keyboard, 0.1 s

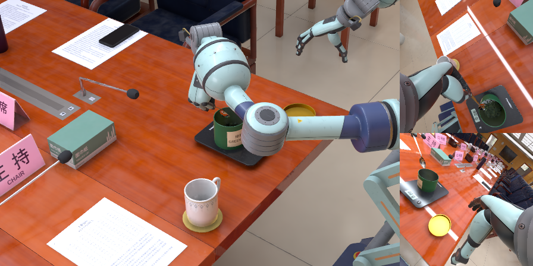R 309 1076 1661, 1 100 0, -92 1 40, 96, tips 15 -21 117, 21 115 119, 4 116 120, -13 115 117. L -24 1057 1426, 29 85 44, 44 -53 73, 0, tips 17 -41 123, 17 -53 125, 7 -45 63, -10 -44 56. Camera 2041, -3 63 78, 100 5 0

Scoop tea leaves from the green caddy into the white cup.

L> d4 f14 w6 k1 j1
